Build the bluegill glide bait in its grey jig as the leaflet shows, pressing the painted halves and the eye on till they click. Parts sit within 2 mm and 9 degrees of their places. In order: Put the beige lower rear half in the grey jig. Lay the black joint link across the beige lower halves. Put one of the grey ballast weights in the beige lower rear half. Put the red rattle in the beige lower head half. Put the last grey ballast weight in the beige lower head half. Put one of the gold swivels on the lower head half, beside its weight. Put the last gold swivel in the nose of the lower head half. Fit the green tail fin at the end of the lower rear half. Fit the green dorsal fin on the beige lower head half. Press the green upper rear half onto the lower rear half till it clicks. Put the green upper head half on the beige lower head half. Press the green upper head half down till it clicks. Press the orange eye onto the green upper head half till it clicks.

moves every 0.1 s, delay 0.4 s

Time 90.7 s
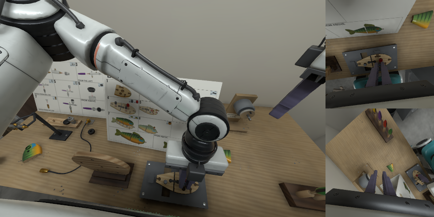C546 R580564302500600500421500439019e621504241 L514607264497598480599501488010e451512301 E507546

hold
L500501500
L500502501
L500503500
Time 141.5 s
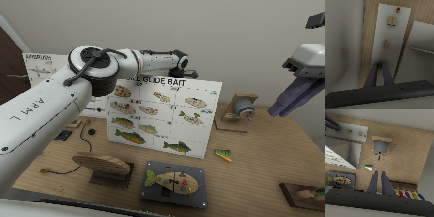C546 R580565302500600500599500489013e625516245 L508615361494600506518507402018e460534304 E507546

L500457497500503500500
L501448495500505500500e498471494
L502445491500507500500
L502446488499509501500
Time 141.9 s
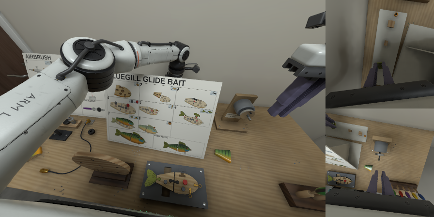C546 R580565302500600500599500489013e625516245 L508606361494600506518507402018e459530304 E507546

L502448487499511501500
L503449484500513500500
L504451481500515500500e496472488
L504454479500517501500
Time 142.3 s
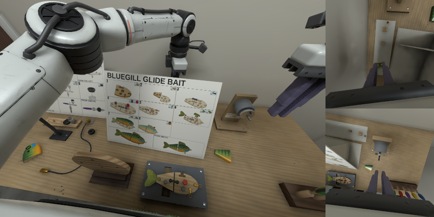C546 R580565302500600500599500489013e625516245 L508583358495600507509508401018e458518301 E507546

L504458476500519501500
L503463472500521501500
L501472467501523502500
L500483462501525502500e477479490
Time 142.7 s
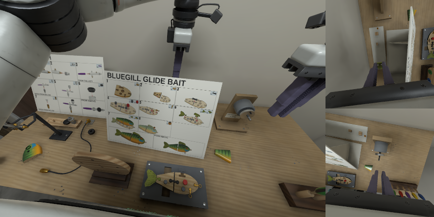C546 R580565302500600500599500489013e625516245 L510561351496600508488508401018e456507297 E507546

L499496459501525501500e473483493
L497508457500524502500e473490496
L495518458500523502500e474497500
L495525460500521502500e477501502
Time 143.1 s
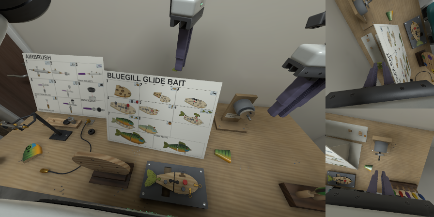C546 R580565302500600500599500489013e625516245 L511547337497599511455509411018e452497292 E507546

L495531461500519502500e481503503
L494534462500519502500e485505504
L495535463500519502500e489506504
L495535464500519502500e494506504
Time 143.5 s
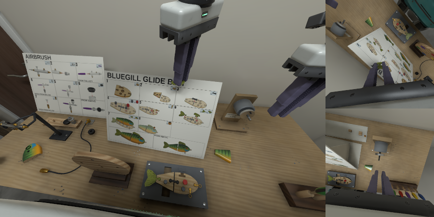C546 R580565302500600500599500489013e625516245 L510550321498599514429508430018e440492290 E507546

L496536466501519502500
L497537467501519502500
L498538470501520503500
L500540474501521503500e514510507
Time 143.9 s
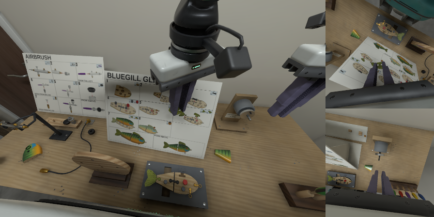C546 R580565302500600500599500489013e625516245 L507566302500599516410507458018e433493291 E507546

L503544480501520503500e519512508
L504545486501518503500e522517510
L503540491501513502500e519517509
L502532495500507500500e514514506
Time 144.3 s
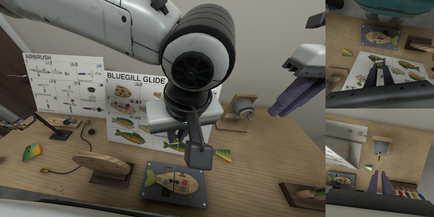C546 R580565302500600500599500489013e625516245 L506583288501598518401504487018e434497294 E507546

L501522498500503500500
L500514499
L500508500
L500505501
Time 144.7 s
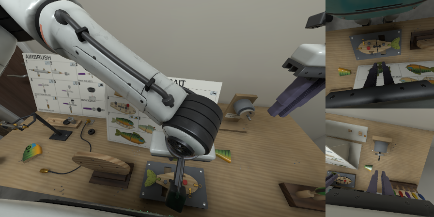C546 R580565302500600500599500489013e625516245 L508601282502598519401500511018e443503298 E507546

hold
L500500500
hold
hold
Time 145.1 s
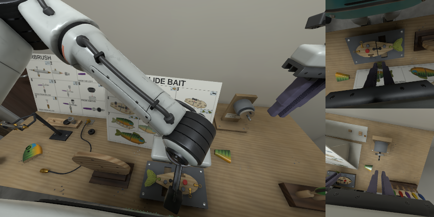C546 R580565302500600500599500489013e625516245 L508607282502598519401500512018e447507299 E507546

B499500500
B491500500
B479500500
B471500500
B476500500
hold
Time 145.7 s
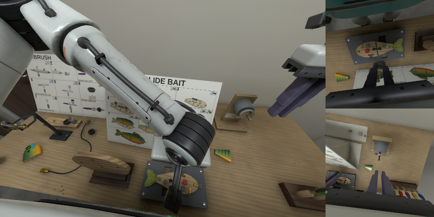C546 R580565302500600500599500489013e625516245 L508607282502598519401500512018e447507299 E507546

hold
hold
hold
hold
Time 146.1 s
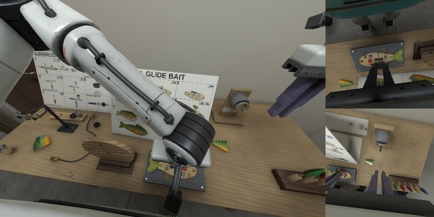C545 R580565303500600501599500489013e625516247 L508607283502598520401500512018e447507301 E507546

hold
hold
L504501501501500501500
L509502501503500501500
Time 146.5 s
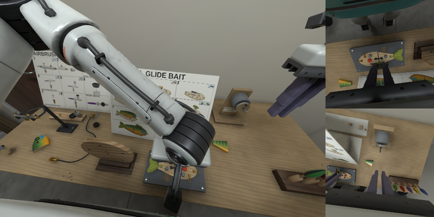C546 R580565302500600500599500489013e625516245 L508607282502598520401500512018e447507300 E507546

L511502501503500501500
L511502502503500501500
L511502502503500501500
L510502501504500501500
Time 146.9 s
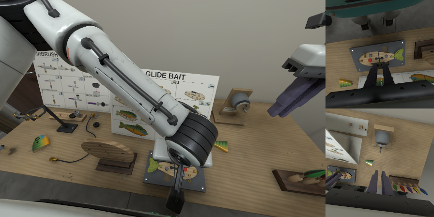C546 R580565302500600500599500489013e625516245 L509608283501598521401499512018e448507299 E507546

L506503501507500502500
L502503501508499503500
L500503500505499503500
L500502500502500501500
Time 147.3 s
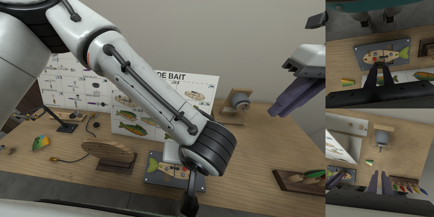C546 R580565302500600500599500489013e625516245 L513608283500597525401497512018e455508298 E507546

L500501499
L500501499
L501501498498500499500
L501501498495500499500
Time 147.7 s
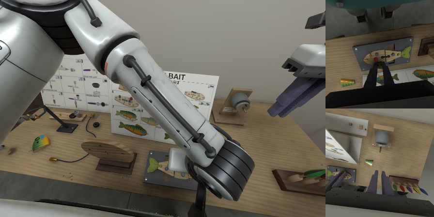C546 R580565302500600500599500489013e625516245 L515610283495594534401491511018e463507295 E507546

L501502499492501497500
L500502499491501496500
L499502499492501496500
L499502500494500497500
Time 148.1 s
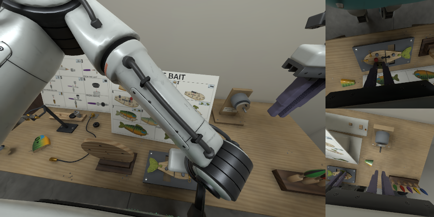C546 R580565302500600500599500489013e625516245 L515610283496595532401492511018e463507295 E507546

hold
L500501499
hold
hold
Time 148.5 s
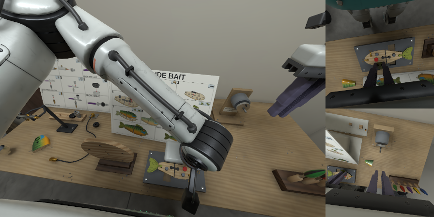C546 R580565302500600500599500489013e625516245 L515611283502598521401500512018e455510299 E507546

hold
L500500500
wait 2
L500501501
hold
L500500500
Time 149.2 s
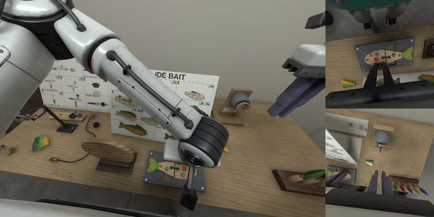C546 R580565302500600500599500489013e625516245 L515611283502598520401500512018e453511300 E507546

hold
hold
hold
hold
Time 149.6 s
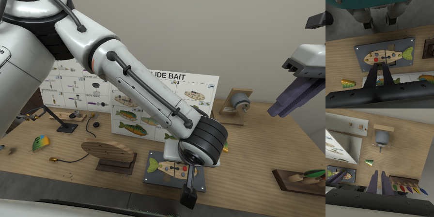C546 R580565302500600500599500489013e625516245 L515611284502598519401500512018e453511300 E507546

L500500500500500500509
hold
hold
hold
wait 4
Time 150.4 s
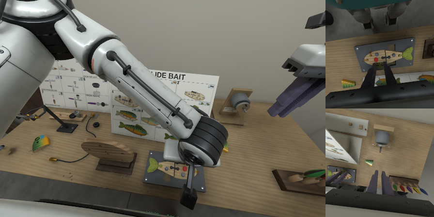C546 R580565302500600500599500489013e625516245 L515611283503598519401500512027e453511300 E507546

R495509500500501500540 L500497500
R490520500500503500540 L500494500
R484532501500505500540 L500491500
R478541501500506500540 L499487501500501500540e495491497
R476546501500507500540 L491483505500501500540e484488498
R476546501500507500526 L480480510500501500540e470489500
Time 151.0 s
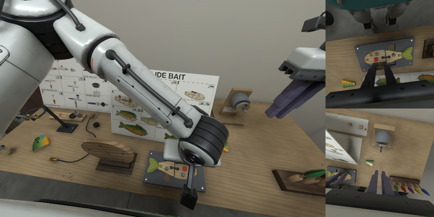C546 R578568302500600500599500488013e625516245 L515610283503598519401500512027e453511300 E507546

R475546501500507500500 L467480517499501500540e453491500
R476544501501507500500 L457482522499502500525e439494499
R482537501501505501500 L451485525499503500500e434498494
R489529500500503501500 L450487525e433502490
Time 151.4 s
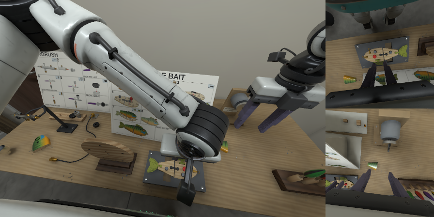C546 R569586303500600500598500478073e623519250 L512604285503598519401500513037e449507299 E507546

R495521500 L451488525500502500500e436508485
R498514500 L450489524500502500500e438509479
R500508500 L448491521e442511474
R500503500 L447492517e445514469
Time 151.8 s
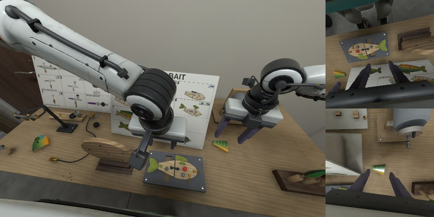C546 R560604303500600500595500470073e620523259 L493596294505598518401502516067e425505297 E507546

R500501500 L445492513e448516464
R500500500 L445493509500499501500
L444495504500498501500
L443496500501497502500
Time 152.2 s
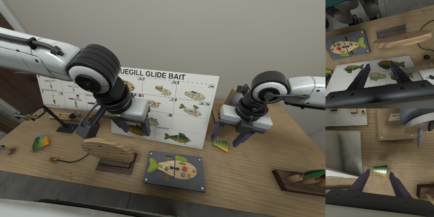C546 R559609303500600500595500469073e619526261 L471592304506598518402503519073e396509288 E507546

L444497496501495502500
L445498492501495503500
L445498489501495503500
L446499486502494503500
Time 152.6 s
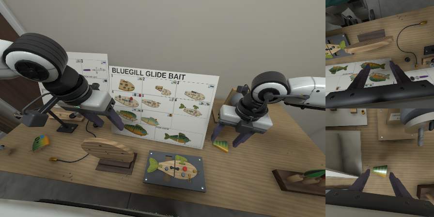C546 R559610303500600500595500469073e619526261 L446589307506598518401503517073e374519270 E507546

L446501485502492503500
L447502485502491503500e498541455
L449503487502491503500e503539460
L450505489503490504500e506529461
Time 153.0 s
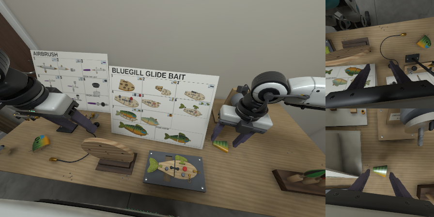C546 R559610303500600500595500469073e619526261 L422588302502598520401500510073e362535248 E507546

L451508491504487504500e507513459
L454509494505485504500e506501458
L458511498506484504500e507495466
L463514502507483504500e507497472
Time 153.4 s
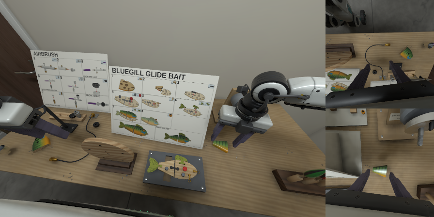C546 R559610303500600500595500469073e619526261 L402589296498597523400498500073e361554227 E507546

L470517506508482504500e506501480
L476518508509482504500e505502485
L479519510510482503500e505504489
L481519511511482502500e504504491
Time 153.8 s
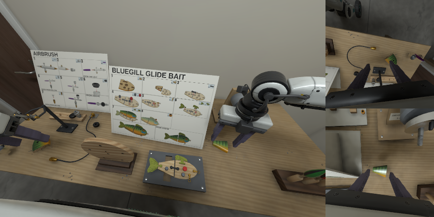C546 R559609303500600500595500469073e619526261 L382593293488595528403494478073e364557210 E507546

L485516509510485502500e504505495
L489513507507489502500
L493508505505493501500
L495505503503496500500
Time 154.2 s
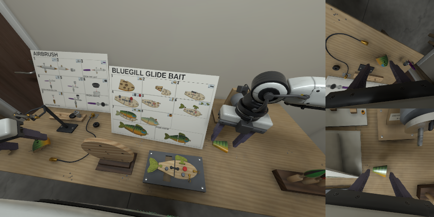C546 R559610303500600500595500469073e619526261 L370603297473589536414495449073e366558203 E507546

L497503501502497500500
L498502501
hold
hold
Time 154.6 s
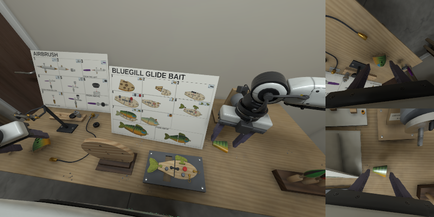C546 R559610303500600500595500469073e619526261 L365608300465585540423499436073e367559201 E507546

hold
R500503501
R500507502
R500509502
R500510501
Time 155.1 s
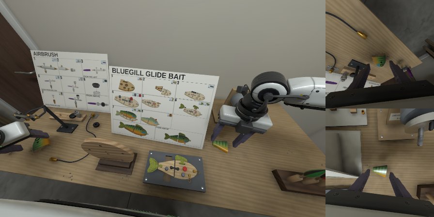C546 R559610303500600500595500469073e619526261 L364608300464584541425500434073e367559201 E507546

R500510501
R500510500
R500509500
R500507500
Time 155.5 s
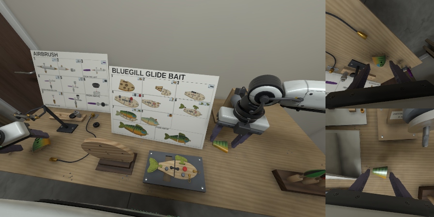C546 R559613304500600500595500469073e619527262 L364608300464584541425500434073e367559201 E507546

R500504500
R500502500
hold
hold
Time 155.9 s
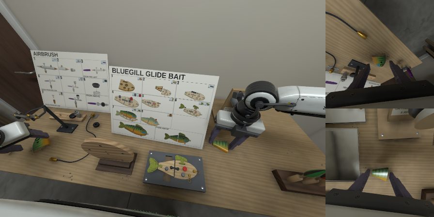C546 R559617304500600500595500469073e619529263 L364608300464584541425500434073e367559201 E507546

R500500500500501500460
R500500500500501500460
R500500500500500500460
R500500500500499500460
R500500500500500500490
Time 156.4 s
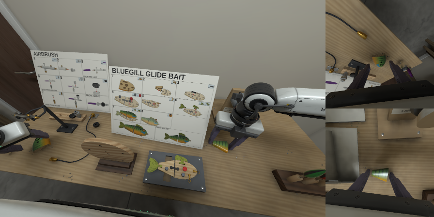C546 R559618304500600500595500469073e619530263 L364608300464584541425500434073e367559201 E507546

R500500500500500500490
R500500500500500500490
hold
hold
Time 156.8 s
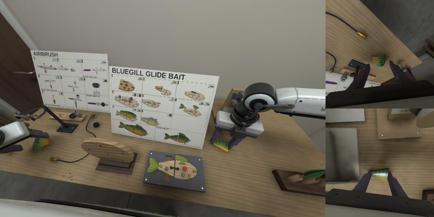C546 R559618304500600500595500469058e619530263 L364608300464584541425500434073e367559201 E507546

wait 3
R500497500
R500493500e499493499
R500489500
R499485499
R496480494
R491475487500499500500
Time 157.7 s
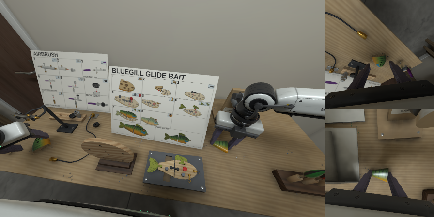C546 R559617304500600500595500469058e619529263 L364608300464584541425500434073e367559201 E507546

R481476474500497500500
R471480465500496500500
R461485466500496500500e483483515
R454489471499496500500
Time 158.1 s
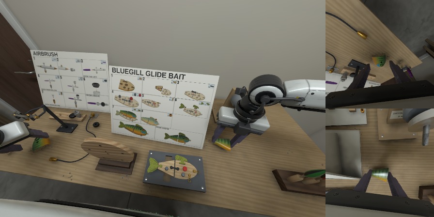C546 R559610303500600500595500468058e619526261 L364608300464584541425500434073e367559201 E507546

R449492478499495500500 L500501500
R446494483500495501500
R445496488500495501500e451488533
R445498494500495501500e447490530
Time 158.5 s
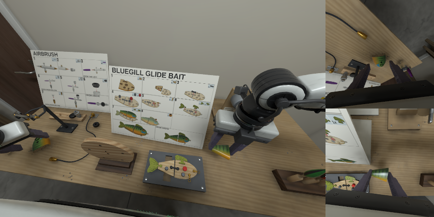C546 R547601290500600501596500473058e615520263 L364608300464584541425500434073e367559201 E507546

R445502503500495501500e446497527
R448506510500496501500e449504522
R459511513500497501500e460508516
R471514512
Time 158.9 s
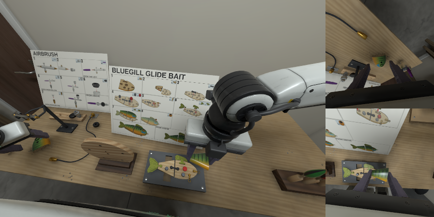C546 R527599282501600501598499480058e596513278 L364608300464584541425500434073e367559201 E507546

R484514509501499501500
R493512505
R498508502
R500504501
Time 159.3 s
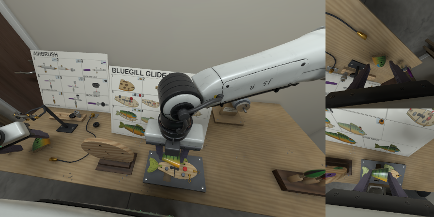C546 R502601284501600500599499487058e574514288 L364608300464584541425500434073e368559201 E507546

hold
hold
R500500500
hold
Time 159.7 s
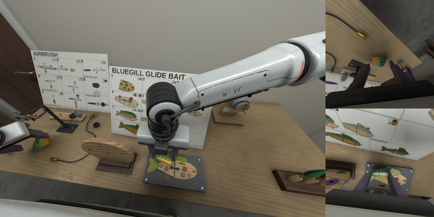C546 R497606286501600501599500488058e569517290 L364609300464584541425500434073e367559201 E507546

hold
R501501496
R503501491
R504501489
R504501490
R504501490
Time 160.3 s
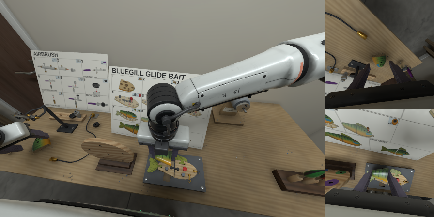C546 R498607286501600501599500488058e569517290 L364609300464584541425500434073e367559201 E507546

R503501490
R502502494
R500503498
R500504500
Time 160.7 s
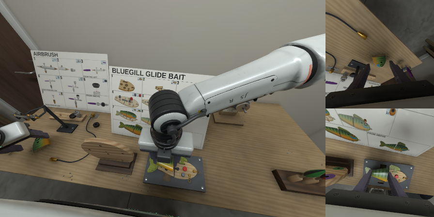C546 R499607281500600501599500488058e570517290 L364609300464584541425500434073e367559201 E507546

R500503500
R500503500
R500503500
R500503500
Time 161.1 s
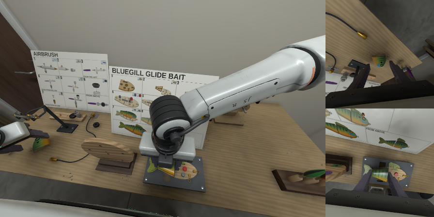C546 R500608279501600501599500488058e570517290 L364609300464584541425500434073e367559201 E507546

R500504500
R500504500
R500503500
R500502500
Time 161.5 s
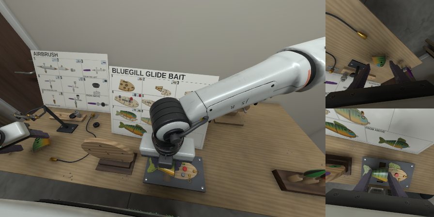C546 R500610279501600501599500488058e570518290 L364609300464584541425500434073e367559201 E507546

R500502500
hold
hold
hold
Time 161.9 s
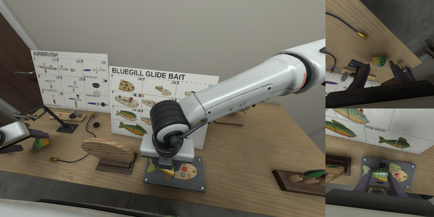C546 R500611279501600501599500488058e569518290 L364609300464584541425500434073e367559201 E507546

R500503500
R500504500
R500506500
R500507500
R501508500
R500509500
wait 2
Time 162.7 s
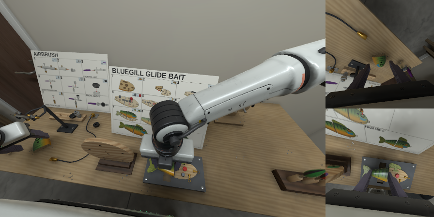C546 R500611280501600501599500488058e569519290 L364609300464584541425500434073e367559201 E507546

R500509500500500501500
hold
hold
R501507500
R501504500
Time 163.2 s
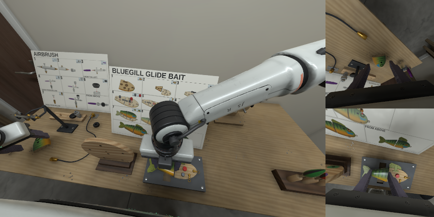C546 R500612280501600501599499488058e569519291 L364609300464584541425500434073e367559201 E507546

R501502500
R500500500500500500510
R500500500500500500508
hold
hold
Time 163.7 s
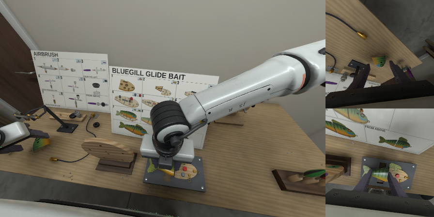C546 R500611280500600501599500488058e570519290 L364609300464584541425500434073e367559201 E507546

hold
hold
hold
hold
